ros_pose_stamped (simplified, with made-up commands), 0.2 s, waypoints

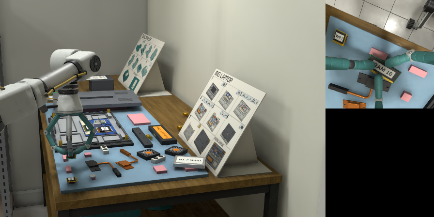R 405 -356 36, -2 -12 -99, 15 98 -12, 21, tips 0 -15 165, 17 7 167, -16 7 167. Base. Camera 255 -1649 553, 31 91 -27, 95 -32 1
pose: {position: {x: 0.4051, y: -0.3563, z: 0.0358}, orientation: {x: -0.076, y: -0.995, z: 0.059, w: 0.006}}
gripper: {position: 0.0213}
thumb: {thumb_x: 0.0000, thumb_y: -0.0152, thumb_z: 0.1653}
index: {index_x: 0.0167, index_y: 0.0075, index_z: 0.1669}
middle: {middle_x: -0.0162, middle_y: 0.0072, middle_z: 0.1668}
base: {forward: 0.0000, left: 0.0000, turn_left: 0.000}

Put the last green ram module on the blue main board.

pose: {position: {x: 0.4253, y: -0.3194, z: 0.0394}, orientation: {x: 0.077, y: -0.995, z: 0.059, w: -0.002}}
gripper: {position: 0.0067}
thumb: {thumb_x: 0.0000, thumb_y: -0.0158, thumb_z: 0.1653}
index: {index_x: 0.0118, index_y: 0.0065, index_z: 0.1651}
middle: {middle_x: -0.0114, middle_y: 0.0064, middle_z: 0.1651}
base: {forward: -0.0001, left: 0.0000, turn_left: 0.000}
